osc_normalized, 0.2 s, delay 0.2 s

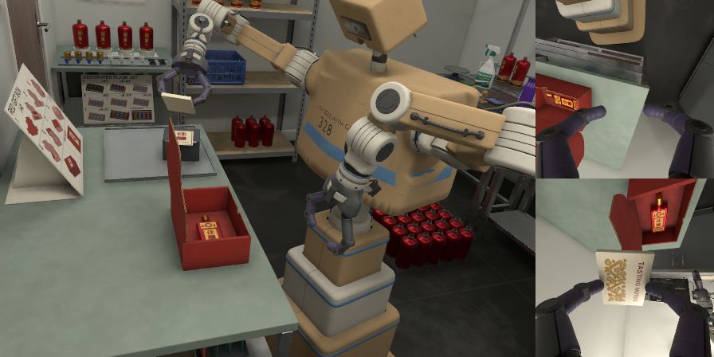R 446 -229 310, 50 64 -59, -81 58 -6, 56, tips 0 -37 138, 0 36 137. L 338 234 167, 13 -21 -97, 3 98 -21, 48, tips 0 33 130, 0 -32 131. Base. Camera 860 771 685, -51 -72 -47, -84 53 10

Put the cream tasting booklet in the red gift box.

[-0.028, 0.297, -0.004, 0.030, 0.025, 0.091, 0.35, 0.000, 0.000, 0.000, 0.000, 0.000, 0.000, 0.000, 0.003, 0.000, 0.000, 0.000, 0.000, 0.24, 0.000, 0.000, 0.000, 0.000, 0.000, 0.000, 0.000, 0.000, 0.000]
